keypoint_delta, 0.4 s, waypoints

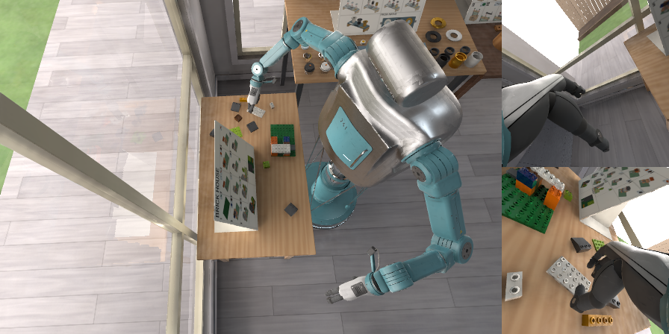R -12 1302 878, 0 100 0, -44 0 -90, 26, tips 16 18 107, 16 76 107, 7 43 74. L 293 1050 -31, 0 100 0, 89 0 45, 96, tips 15 12 123, 21 -106 124, 4 -106 125. Base. Camera 1332, -2 93 37, 100 2 0

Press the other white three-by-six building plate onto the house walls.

R509507496502500505497500497t500500500i500499500m500500500 B500500500
